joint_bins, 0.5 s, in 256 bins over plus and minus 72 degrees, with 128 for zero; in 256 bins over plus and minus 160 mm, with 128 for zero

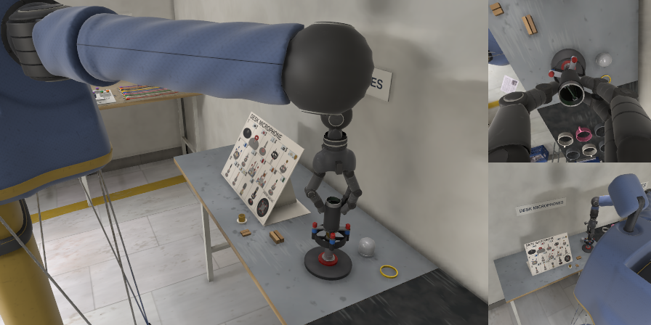R joints 94 68 -109 112 -76 -7 163, 637 -500 209, 2 -3 -100, 86 -51 3, 35, tips 0 -29 176, 15 28 178, -15 28 178. Torso joints 873. Base. Camera -54 -1106 797, 49 74 -45, 82 -57 -3

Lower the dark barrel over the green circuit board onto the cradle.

128 129 128 128 129 128 110 60 128 118 131 128 136 130 128 137 130 128 128 128 128
